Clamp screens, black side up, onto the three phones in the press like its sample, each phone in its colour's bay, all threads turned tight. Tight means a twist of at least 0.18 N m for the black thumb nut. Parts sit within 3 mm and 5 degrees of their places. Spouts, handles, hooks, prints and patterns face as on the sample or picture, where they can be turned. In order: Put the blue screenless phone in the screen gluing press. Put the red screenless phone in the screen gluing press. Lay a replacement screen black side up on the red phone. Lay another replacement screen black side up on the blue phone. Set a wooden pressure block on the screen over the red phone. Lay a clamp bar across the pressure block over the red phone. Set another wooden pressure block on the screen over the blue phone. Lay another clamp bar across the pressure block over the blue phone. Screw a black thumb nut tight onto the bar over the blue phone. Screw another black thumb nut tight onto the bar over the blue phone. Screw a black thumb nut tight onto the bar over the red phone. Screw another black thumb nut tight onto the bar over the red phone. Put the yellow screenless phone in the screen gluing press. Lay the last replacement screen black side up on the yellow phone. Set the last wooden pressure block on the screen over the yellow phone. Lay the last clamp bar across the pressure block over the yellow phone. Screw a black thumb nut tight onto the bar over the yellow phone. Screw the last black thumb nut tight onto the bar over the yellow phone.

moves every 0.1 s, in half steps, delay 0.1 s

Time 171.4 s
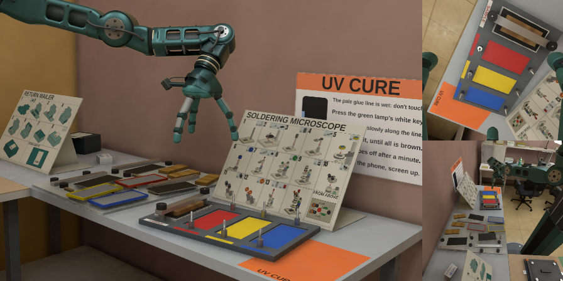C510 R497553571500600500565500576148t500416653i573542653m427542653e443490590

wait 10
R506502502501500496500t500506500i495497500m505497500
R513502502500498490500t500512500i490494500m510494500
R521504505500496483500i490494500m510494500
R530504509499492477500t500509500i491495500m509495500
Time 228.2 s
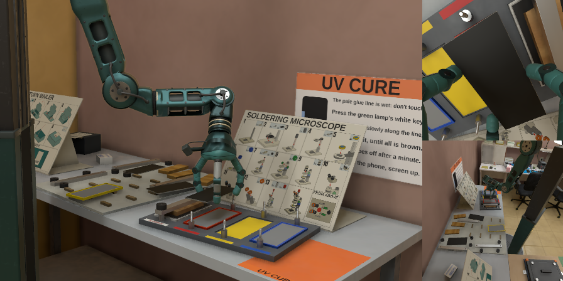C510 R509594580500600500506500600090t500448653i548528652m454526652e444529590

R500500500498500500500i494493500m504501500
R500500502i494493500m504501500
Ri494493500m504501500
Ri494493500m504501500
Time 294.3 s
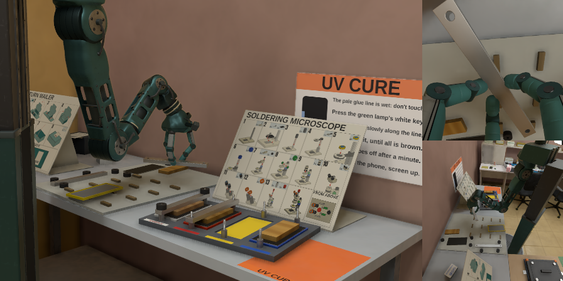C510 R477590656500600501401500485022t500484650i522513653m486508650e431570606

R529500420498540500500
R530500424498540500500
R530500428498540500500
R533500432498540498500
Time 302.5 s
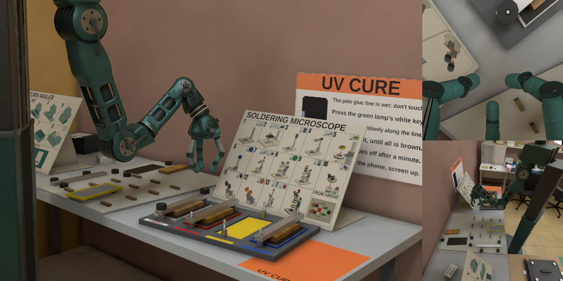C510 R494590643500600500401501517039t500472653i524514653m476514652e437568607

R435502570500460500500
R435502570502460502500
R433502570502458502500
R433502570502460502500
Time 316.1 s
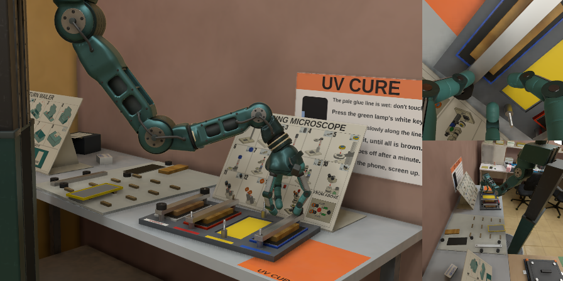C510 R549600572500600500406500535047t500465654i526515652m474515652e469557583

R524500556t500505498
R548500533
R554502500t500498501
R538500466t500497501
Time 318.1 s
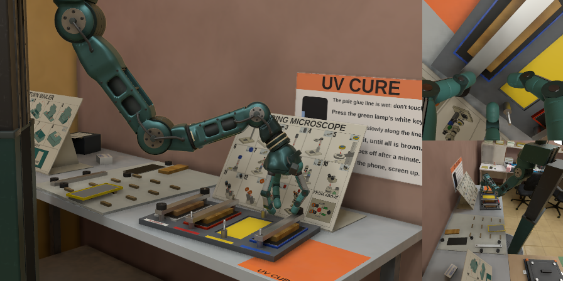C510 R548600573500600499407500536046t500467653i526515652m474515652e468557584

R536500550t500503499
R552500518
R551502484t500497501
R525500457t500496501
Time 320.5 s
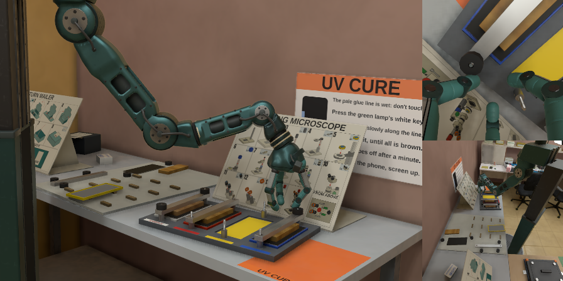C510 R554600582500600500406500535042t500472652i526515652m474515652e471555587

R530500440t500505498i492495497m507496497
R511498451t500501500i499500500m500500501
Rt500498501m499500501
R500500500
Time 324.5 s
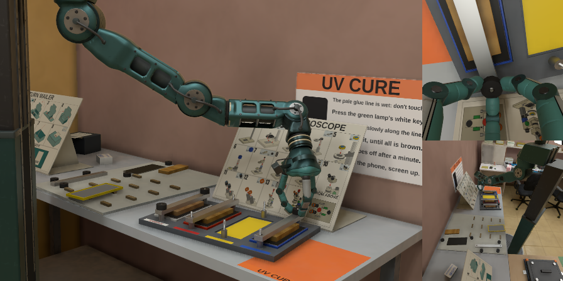C510 R561601574501600501488499599021t500478652i517510652m487507650e493530589

R495496494498502502500t500499500i501500500
R495498494498496502500t500498500i501501500m499501500
R497498494498496500500t500498500i502501500m499501500
R498500496498492500500i502501499
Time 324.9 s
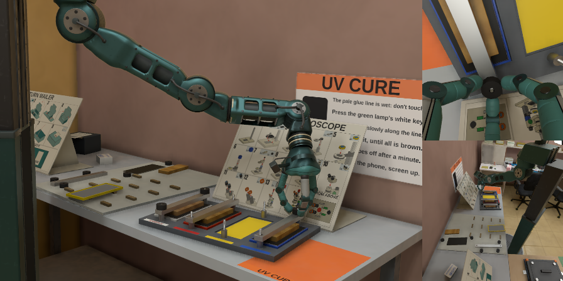C510 R560601574500600501488499599026t500476652i519511653m484509651e493530589

R498500498498468500500t500499500m500500499
R500500498500436500500t500501500
R498500498500412500500
R498498498500400500500m501499499
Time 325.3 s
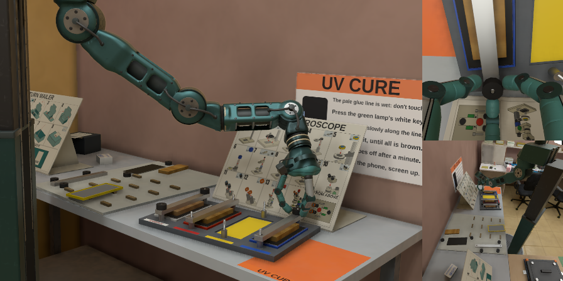C510 R560601574500600500450500587029t500475652i520512652m483510651e485541588

R498500500500394500500t500504500i497498501m497502502
R500500500500392500500t500505500
R502500498500414498500m497502502
R502500498500456498500t500501500i499500500m499500501
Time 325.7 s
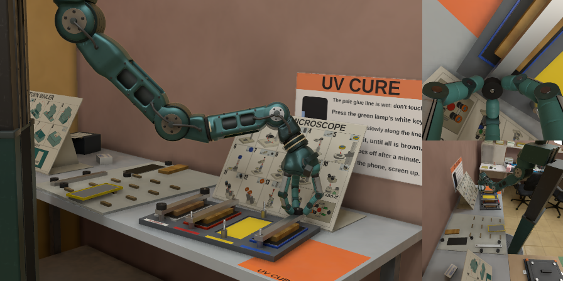C510 R560600573500600500406500534027t500479653i519511653m480511652e478549584

R500502500500510500500t500507497i490494495m510494496
R498502502500562502500t500516492i479488487m521488488
R500502502500596500500t500523487i472484481m528484481
R500500502500612500500t500520489i476486484m523487485
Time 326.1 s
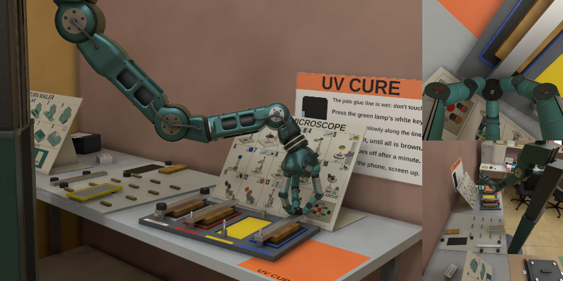C510 R560601573499600500416500554022t500481652i516509651m483510651e479548585

R500498502500608500500t500521489i474485483m525486484
R500498502498594500500
R502498502498584500500
R502498502498564500500
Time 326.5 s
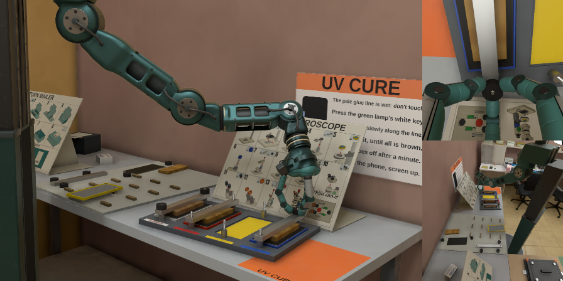C510 R560601573500600500478500597021t500481651i517510651m484509651e491534589

R500498502500534500500
Ri472483481m522487485
hold
hold
Rt500511495i485491492m511494494
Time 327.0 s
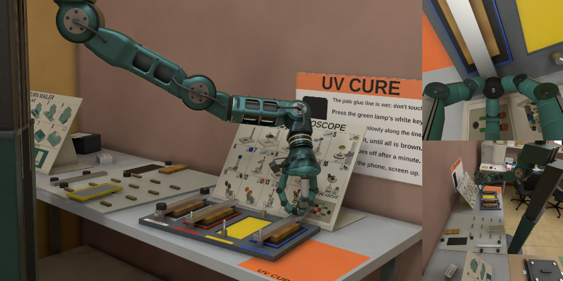C510 R561601574501600500491500600022t500480652i518511652m485508650e494529589

Rt500501500i499500500m501500500
Rt500499500i501500500m499500500
Rt500498500i501501500m499501500
Rt500498499i502501499m499501499
Rt500498499i502501500m498501499
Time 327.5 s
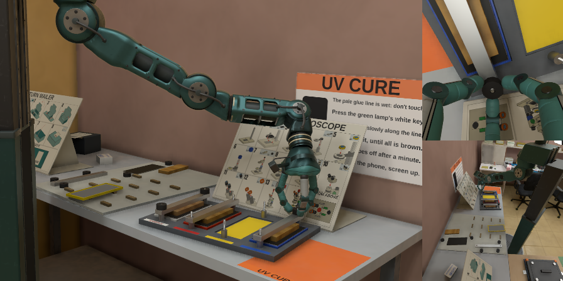C510 R560601574500600500492500600027t500477653i520511652m483510651e494528589

Ri502501500
Rt500499500
hold
hold
R500488500t500498500i502501500m497502501
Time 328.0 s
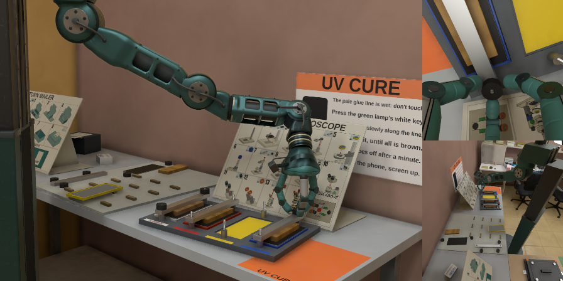C510 R560601574500600500492500600031t500476652i522512652m481511650e494528589

R502476500m496502501
R508470501499500494500t500498500m496502501
R515468506500500486500t500498500i501501500m497502501
R518470520500496478500
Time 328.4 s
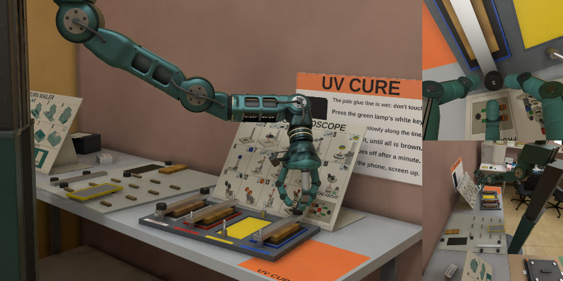C510 R561596574503600500492500600036t500474652i523513652m478513651e493530589

R516470536501494474500t500499501m498501501
R499470561501490470500
R481470581502486468500
R454474596503480472500
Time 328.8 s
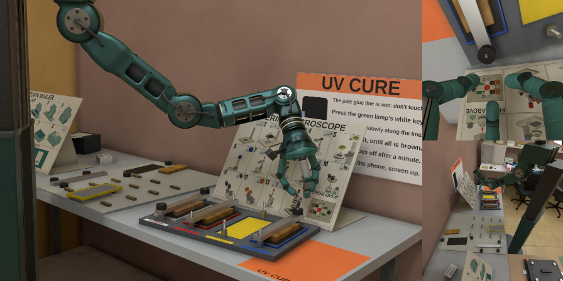C510 R564589583522597501487502599039t500472653i524514652m476514652e485541593

R433478602505478475500
R414484600506478479500
R408488597504478483500
R401492589505476489500
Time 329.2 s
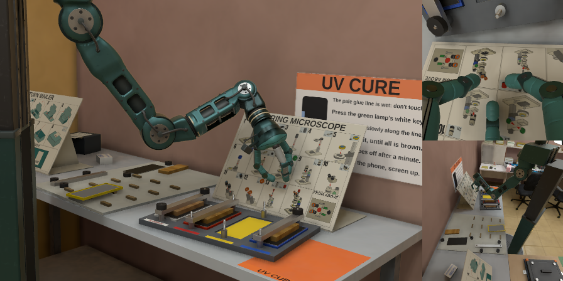C510 R547585606539591510471502596039t500472653i524514652m476514652e462560600

R397494584505474491500
R392496576505474493500
R389498573504472496500
R387500569504470500500
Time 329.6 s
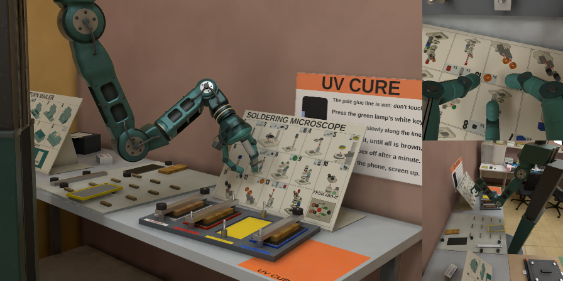C510 R528583621542589518456502590039t500472653i524514652m476514652e448566601

R384500565502468500500
R384502561502468502500
R382504557500466504500
R383506555499462506500
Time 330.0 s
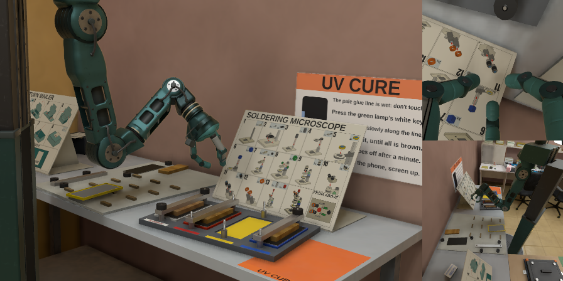C510 R504583634537588528438501578039t500472653i524514652m476514652e432571597

R385508555499460506500
R391510554497460506500
R395510554497460506500
R402510557497460506500
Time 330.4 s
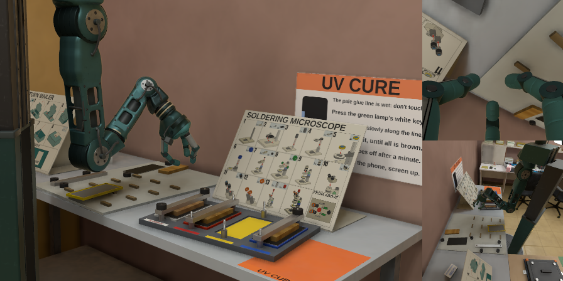C510 R480585645526590535419501559039t500472653i524514652m476514652e423572592

R404510561494460505500
R407510565494460505500
R409510570494462505500
R408512577492462505500
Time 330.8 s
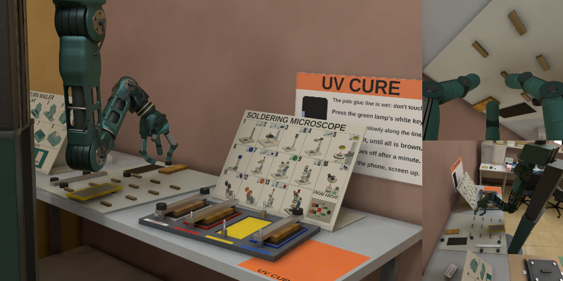C510 R460587657513592537406500534039t500472653i524514652m476514652e421572591

R404512581490462505500
R401514583490462503500
R397514584488464503500
R392516580486466502500
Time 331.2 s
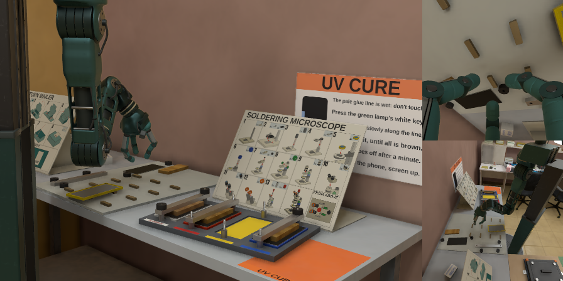C510 R440589674503595532400500508039t500472653i524514652m476514652e420571600

R390516577484468502500
R387518569482468500500
R386518561480470498500
R393518548479472496500
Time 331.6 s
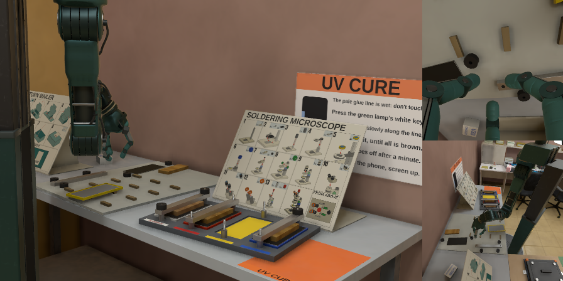C510 R417593688497598520401500485039t500472653i524514652m476514652e414568615

R403518535479476496500
R424516520481482496500
R443514512485486496500
R464512504490490497500
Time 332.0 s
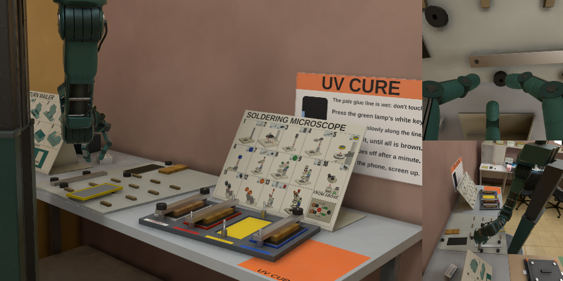C510 R398597694499600504404500470039t500472653i524514652m476514652e405561627

R478508500494494499500
R490504499496498498500
hold
R500500500
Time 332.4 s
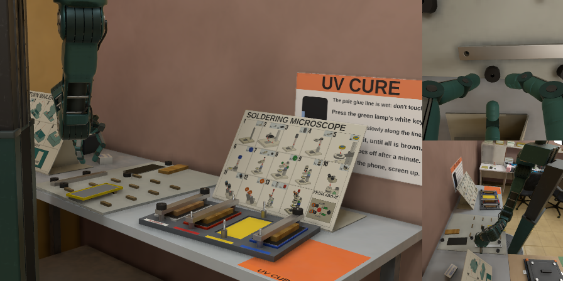C510 R394598695501600500406500467039t500472653i524514652m476514652e402559630

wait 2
R500506500
R500514500
R500526500
R500534500
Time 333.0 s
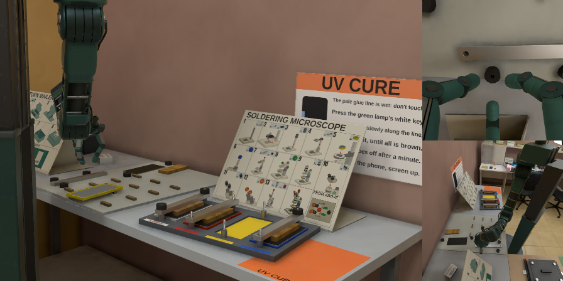C510 R394600695500600500406500467039t500472653i524514652m476514652e402559630

R502540500
R502540500
R500532500
R500520500
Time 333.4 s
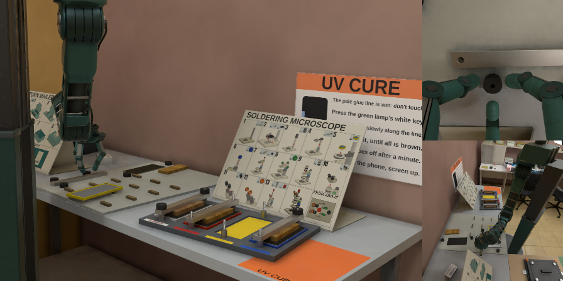C510 R394607695500600499406500467039t500472653i524514652m476514652e402560629

R500510500
R500504500
hold
Rt500503500i499499500m502499500
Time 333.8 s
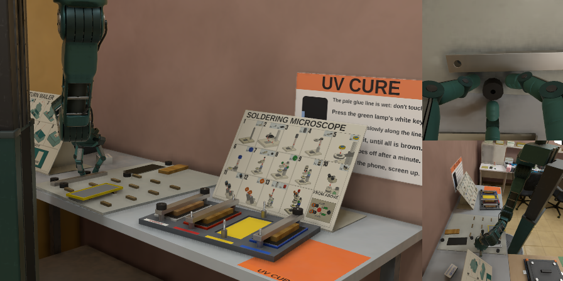C510 R394610695501600500406500467039t500473653i524514652m476514652e402560629

Rt500508500i494496500m506496500
Rt500509500i492496500m508496500
Rt500505498i495497498m505497498
Rt500509496i491495496m509495496
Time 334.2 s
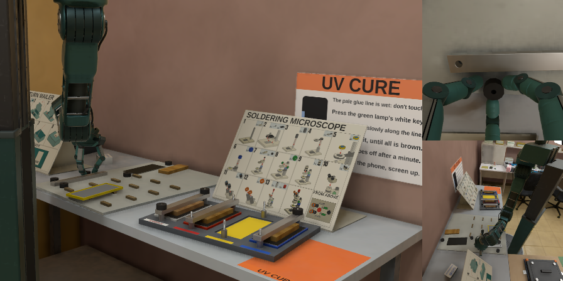C510 R395610695501600500406501467026t500478653i518510652m482510652e402560629

Rt500510496i490494495m510494495
Rt500509497
R500500500500500502500
hold
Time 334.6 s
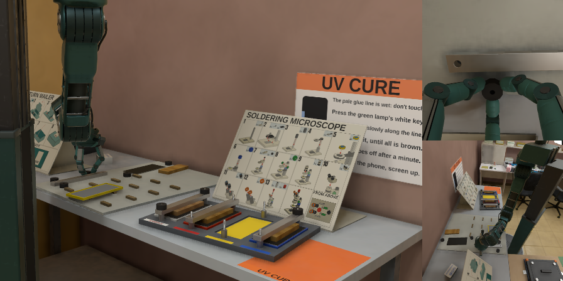C510 R394610695501600500406500467023t500480652i517510651m483510651e402560628

hold
R498490500
R500478500
R506458501500502500500
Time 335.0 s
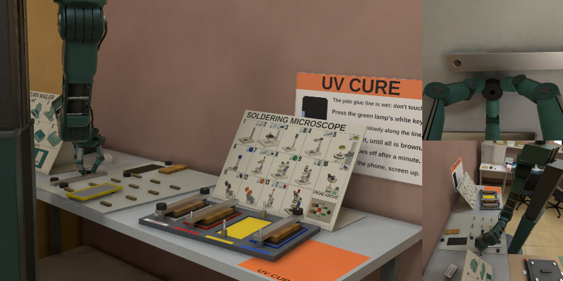C510 R394608695500600500406500467023t500480652i517510651m483510651e402560629

R518444500500506500500
R544438499500512500500
R574442496500514500500
R601452489500516500500
